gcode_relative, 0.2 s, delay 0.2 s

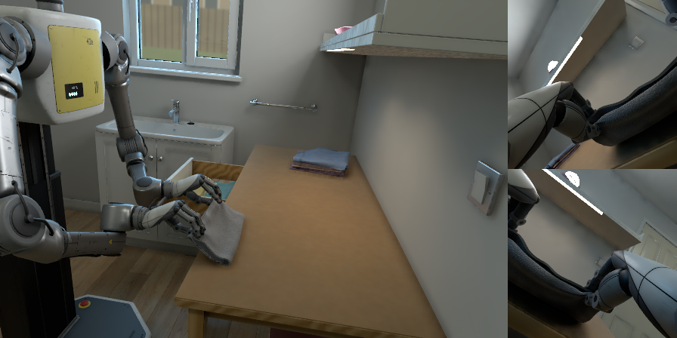R 504 -95 877, 84 3 -54, 54 2 84, 3, tips 16 36 135, 25 53 135, 5 55 136, -11 52 132. L 502 111 878, 80 27 -54, -55 -7 -83, 3, tips 16 -37 135, 25 -55 136, 6 -55 136, -12 -52 132. Base. Camera 735 -912 1363, -11 94 -33, 99 14 8

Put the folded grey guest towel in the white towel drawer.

T1 G91 G1 X5.4 Y0.8 Z12.6 A0.4 B5.0 C0.1 S0.0
T2 G91 G1 X4.5 Y0.1 Z11.8 A-0.1 B5.2 C0.1 S0.0
